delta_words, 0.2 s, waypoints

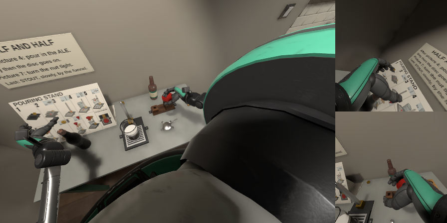R -8 498 424, -77 63 -3, -9 -7 99, 43, tips 15 18 124, 24 74 126, 6 77 125, -10 40 67, -22 39 60. L -520 410 218, -34 26 90, 94 1 35, 88, tips 15 5 124, 21 -98 126, 4 -98 125, -13 -98 121, -28 -97 106. Base. Head -41 56. Camera 709, 0 83 56, 100 0 0

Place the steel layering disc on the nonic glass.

R right 11 down 12 near 12 tipaway 2 ccw 3 tipright 9 close 17t500509500i500492500m500490500r500500500l500500500 L left 3 down 6 near 5 tipaway 0t500500500i500501500m500500500r500500500l500499500 B500500500 E501500
